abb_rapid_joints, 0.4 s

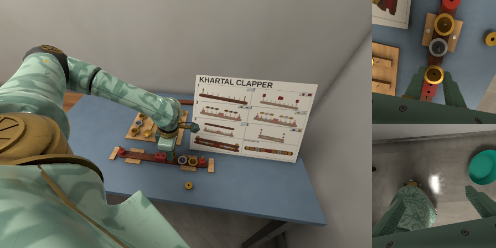R joints 34 -5 116 116 115 121 63, 47 -493 764, -1 0 -100, -72 -69 1, 110. L joints 88 74 -113 124 90 -78 22, 340 340 879, 1 1 -100, -83 -56 -2, 33. Torso joints 362. Base. Head 43 46. Camera 116 55 1401, 51 48 -72, 68 -73 0
T_ROB_R: MoveAbsJ [33.8,-4.8,116.2,115.8,115.1,120.7,62.9], vmax, fine, tool0;
T_ROB_R: g_MoveTo 110.0;
T_ROB_L: MoveAbsJ [87.6,73.8,-113.4,123.8,90.3,-77.8,21.6], vmax, fine, tool0;
T_ROB_L: g_MoveTo 32.5;
Set_torso [362.4];
Set_base [0.0,0.0,0.0];
Set_head [43.1,45.7];

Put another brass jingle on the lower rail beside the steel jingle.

T_ROB_L: MoveAbsJ [84.5,72.2,-113.9,121.3,86.8,-74.2,21.0], vmax, fine, tool0;
T_ROB_L: g_MoveTo 22.7;
Set_head [43.0,45.7];
